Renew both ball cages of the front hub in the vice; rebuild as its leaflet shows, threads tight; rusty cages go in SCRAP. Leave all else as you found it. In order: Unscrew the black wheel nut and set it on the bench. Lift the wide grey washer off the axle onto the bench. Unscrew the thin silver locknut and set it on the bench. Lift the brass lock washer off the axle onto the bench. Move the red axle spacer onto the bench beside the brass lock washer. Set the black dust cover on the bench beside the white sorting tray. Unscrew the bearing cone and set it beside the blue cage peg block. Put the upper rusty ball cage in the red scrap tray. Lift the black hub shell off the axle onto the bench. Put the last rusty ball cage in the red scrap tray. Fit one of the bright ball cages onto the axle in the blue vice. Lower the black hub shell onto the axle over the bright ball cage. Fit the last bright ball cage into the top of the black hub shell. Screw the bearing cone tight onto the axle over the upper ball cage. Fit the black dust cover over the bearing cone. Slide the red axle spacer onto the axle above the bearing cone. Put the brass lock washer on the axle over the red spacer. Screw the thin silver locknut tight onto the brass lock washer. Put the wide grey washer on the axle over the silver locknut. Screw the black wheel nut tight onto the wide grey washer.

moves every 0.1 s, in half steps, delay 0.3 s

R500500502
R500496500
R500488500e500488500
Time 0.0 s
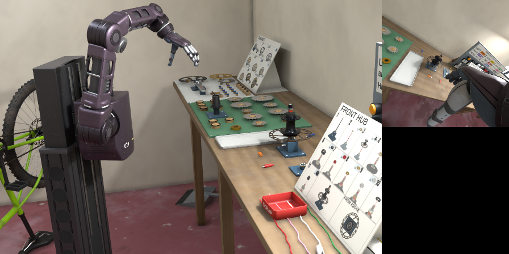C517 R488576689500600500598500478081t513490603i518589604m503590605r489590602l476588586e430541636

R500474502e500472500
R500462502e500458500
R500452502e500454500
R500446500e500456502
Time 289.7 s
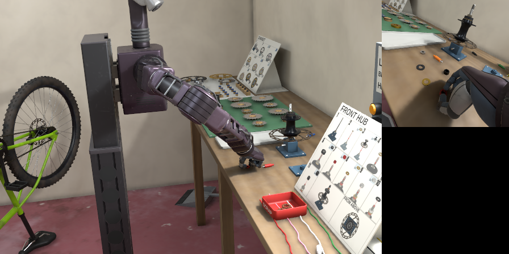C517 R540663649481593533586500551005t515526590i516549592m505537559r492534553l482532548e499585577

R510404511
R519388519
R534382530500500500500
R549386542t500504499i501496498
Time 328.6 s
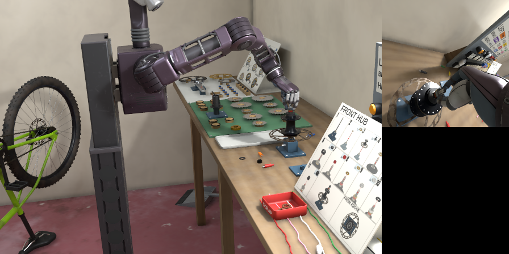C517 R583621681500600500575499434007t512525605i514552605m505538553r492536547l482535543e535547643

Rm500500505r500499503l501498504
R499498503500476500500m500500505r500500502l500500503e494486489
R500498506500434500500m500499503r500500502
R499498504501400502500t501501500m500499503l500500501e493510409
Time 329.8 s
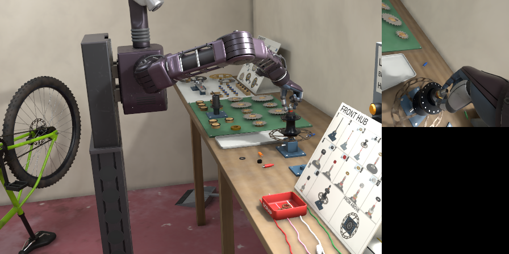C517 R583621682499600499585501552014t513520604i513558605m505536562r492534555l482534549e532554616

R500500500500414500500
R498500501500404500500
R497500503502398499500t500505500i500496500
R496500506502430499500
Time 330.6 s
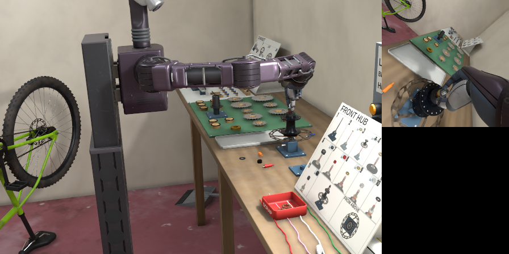C517 R583621683500600500487500599009t513524604i513555605m505536562r492534555l482533550e536574619

Rt500505499i500495499
Rt502516494i503483494m500500498r500500498l500500499
Rt503527487i505473486m500500497l500500498
Rt504530485i506471484r500500497l501500498
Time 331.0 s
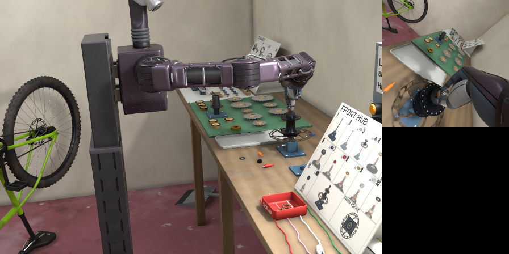C517 R583621682500600500487500599006t513526605i513553606m505536562r492534555l482533550e537574620

R499498503500504500500t503530485i505470484m500500497l501500498
R500498500499528498500m500500497r500500498l501500498e493486479
R500498500499552498500r500500498l500500498
R500498500500566500500t504530485m500500497r500500498l500500498
R502500499500570500500e483462470
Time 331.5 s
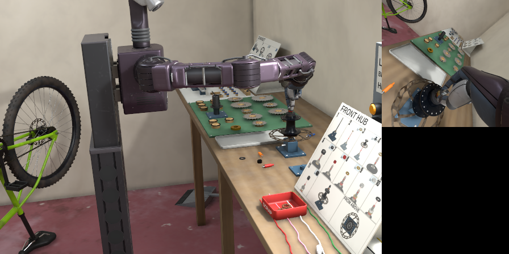C517 R583621682500600500490500599003t513528604i514551605m505536559r492534552l483533547e537574620

R504498499500570500500t509530485m500500497r500500498l500500498
R505498496499566498500
R505498496501542497500
Rt515530485m500501499r500501498l500501499
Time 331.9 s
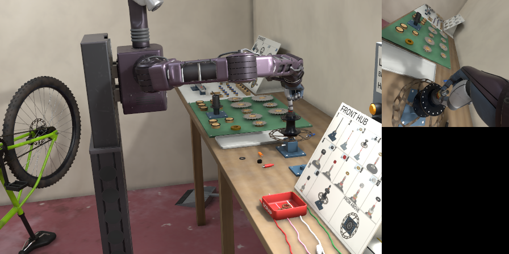C517 R583621683499600500535500594002t507529604i515551605m505536555r492534550l482533545e533568613

hold
hold
Rt514524490i502480491
Rt511516496i500488496m500500501
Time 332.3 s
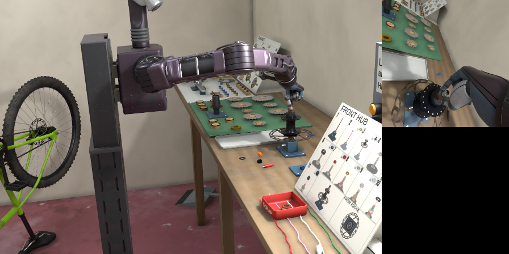C517 R583621683500600501556499583001t504529603i516549605m505537553r492534548l482533544e531562611

Rt507494503i498512503m500499504r500500502l500500501
Rt506473503i499531501r500499503l501499502
Rt505465500i499530499m500500507r500499506l500499504
Rt503468497i500527496
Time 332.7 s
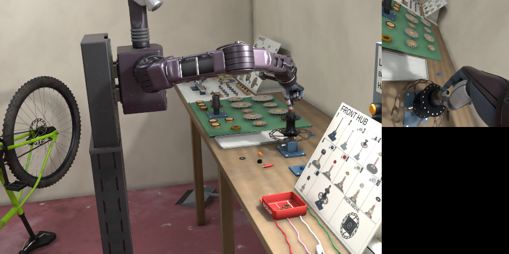C517 R583621683500600501556499583004t506528604i514551606m506537554r492535548l482534543e531562611

Rt501482496m500500505
Rr500500502l500500501
Rl500500501
Rr500500502l500500503
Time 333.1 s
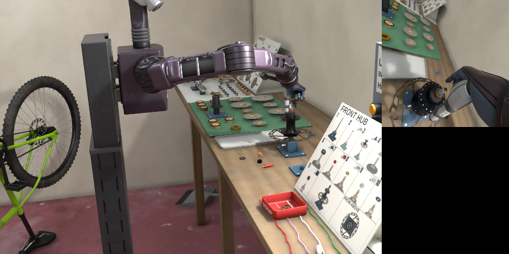C517 R584621682500600500556499583052t513495605i513583606m505537561r492533553l482533547e531562611

Rt500499500
hold
hold
hold
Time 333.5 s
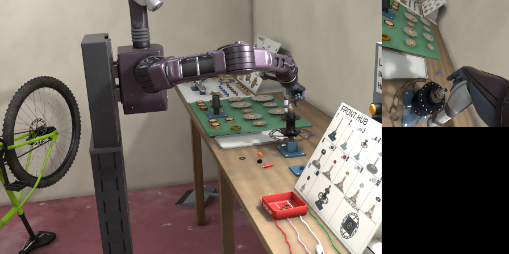C517 R584621682500600500556500583059t512490603i513588604m505536563r492533555l482533549e531562611

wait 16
R499484503500502500500
R496472501t500506501i499495501e496480501
R483470500500502500500t501511499i500489496
R466478495501504502500t501515493i500488492
R450488490501506504500t500514488i500491489
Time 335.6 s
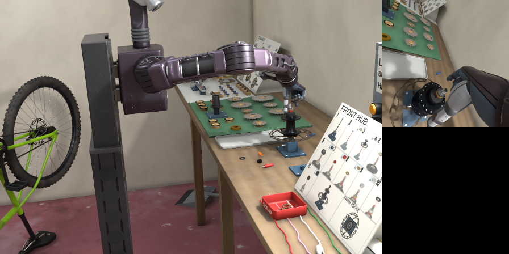C517 R584620682500600500557500582060t512489603i513588604m505536563r492533556l482533550e531561611

R437498488503508503500t499510488i500492488
R431504490503510503500t500511492i501490493
R431508490503510503500t500503499i500499500
R433514490504510505500t500508498i501491497m500500498r500500498l501500498e477496470
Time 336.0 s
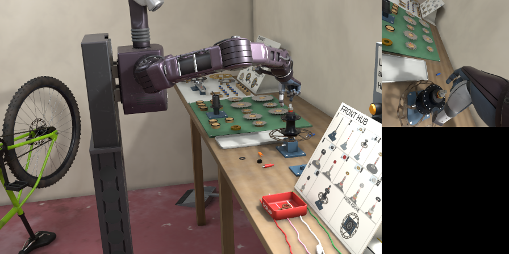C517 R578616681499600501559500581037t513505598i513573598m505536563r492533556l482533550e528557608

R434520487504512505500t500502499i500497499m499500500r500500499l501500500e477500470
R437526488504514505500t501509497i502489495m500500498r500501498l500500499
R437530490504514505500t501501500i500500501m500500501r500500501l500500501
R442536491504512505500t501503499i501495499m500500499r499500500l500500499
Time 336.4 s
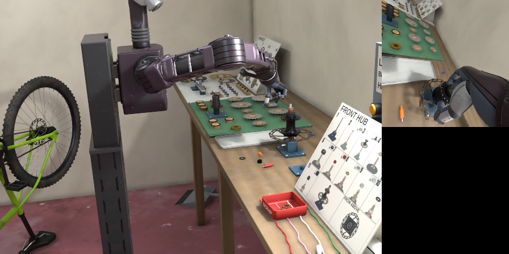C517 R564617678497600504565499576026t513513592i513566593m505536562r492533556l482533550e523555601

R446542491505512507500t500497501i499504502m500500501r500500501l500500501
R452548491505514507500
R456554494504514505500
R462556494504514505500
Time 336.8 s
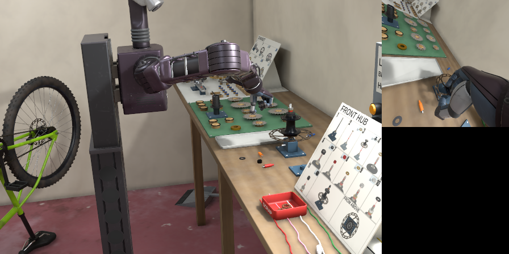C517 R552624676495600507572498570017t514519590i514559591m505536562r492534555l482533550e519559595

R468560494504512505500
R475562496506512504500
R478566497505512502500e502548499
R482566498503510503500
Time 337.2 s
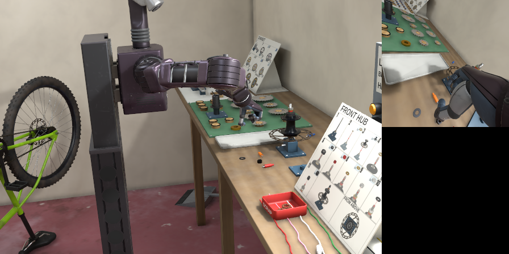C517 R543634674492599511578499562020t514516590i514562592m505536562r492534555l482533550e519568591

R487568500503510503500
R492566501503508503500
R494562500503508501500
R496548499
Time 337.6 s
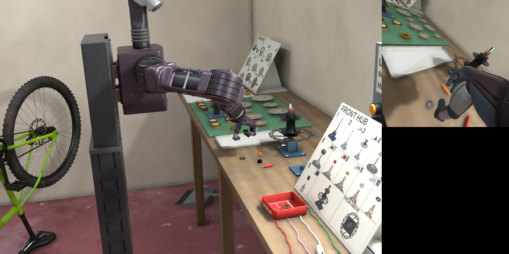C517 R538648673490598515583499556020t514516590i514562592m505536562r492534555l482533550e519578591

R498534501
R500518500500500500500
R499506503
hold
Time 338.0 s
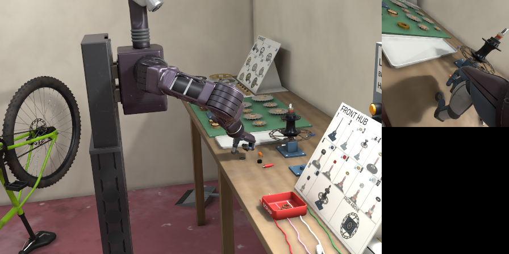C517 R537660673490598518586500551020t514516590i514562592m505536562r492534555l482533550e519588592

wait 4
R501498502
hold
R501500502
hold
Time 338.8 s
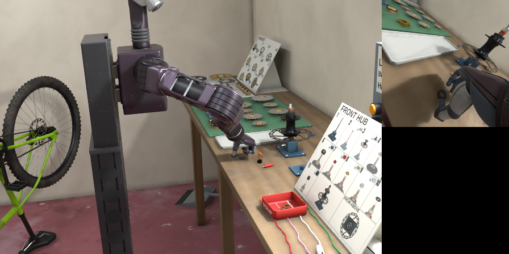C517 R537662673490598518586500551020t514516590i514562592m505536562r492534555l482533550e519590592

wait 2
R498506501
R497512499
R498516501
R498514501t501505500i501495500
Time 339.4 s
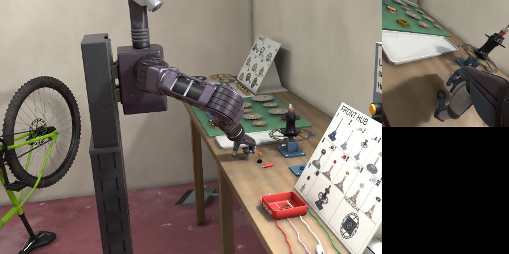C517 R537662673490598518586500551020t514516590i514562592m505536562r492534555l482533550e519590592

hold
Ri501495500
Ri500495500
Ri500495500
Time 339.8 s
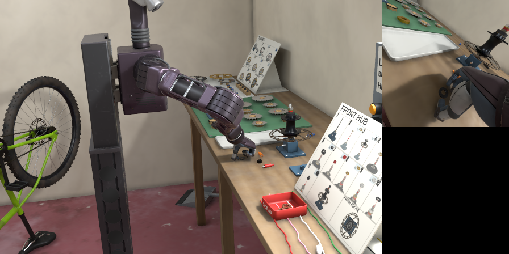C517 R537665673490598518586500551019t514517590i514562592m505536562r492534555l482533550e518592593

R501502502t500502500i500495500
Rt500503500i501495500
Rt500504500i501495500
Rt499500500i500499500
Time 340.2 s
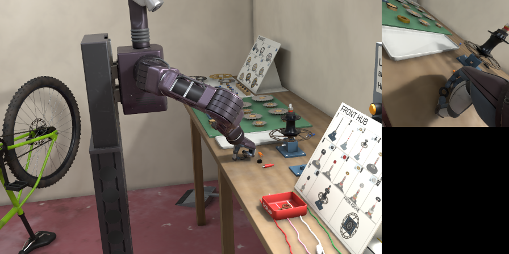C517 R537665673490598518586500551012t515521590i514555592m505536562r492534555l482533550e518592593

Rt500503499i500497498m500500499r500500499l500500498
R499500503t500504498i500496497m500500497r500500497
R499494503t500505499i501495498l501500498
R501486502m500500497l501500498
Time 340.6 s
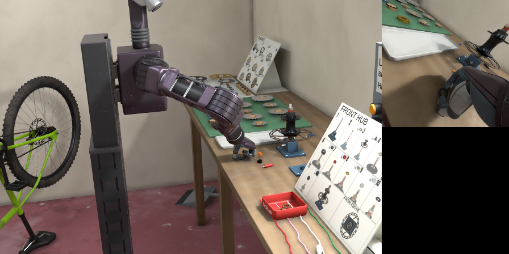C517 R537665673490598518586500551010t515522591i515552592m505536562r492534555l482533550e518592593

R501478502t500502499i501496499m500500497r499500498
R498472501l500500498
R499458503e502466495
R503438503r500501499l500501499
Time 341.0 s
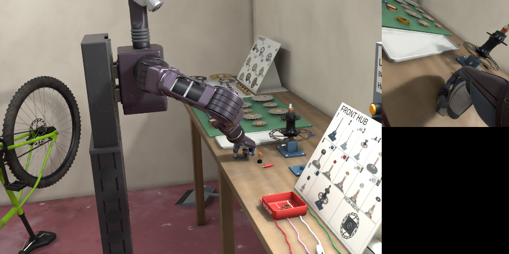C517 R538664673490598518586500551009t515523591i515553592m505536559r492534552l483533548e518591592

R512412504
R523392505
R533384510
R543384513e499414504
